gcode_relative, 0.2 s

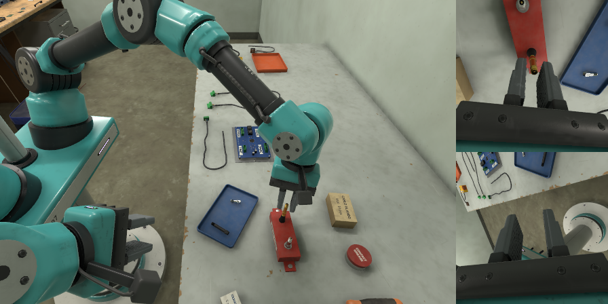R 476 -281 211, 34 63 -70, 2 -75 -66, 30. L 735 -109 86, -5 -26 -96, -98 21 0, 17. Camera 623 -452 565, -6 71 -70, 100 10 2

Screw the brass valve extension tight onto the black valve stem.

T1 G91 G1 X-0.3 Y-0.7 Z0.0
T2 G91 G1 X-1.9 Y-0.6 Z-0.2 A-0.1 B0.0 C7.1 S19.3
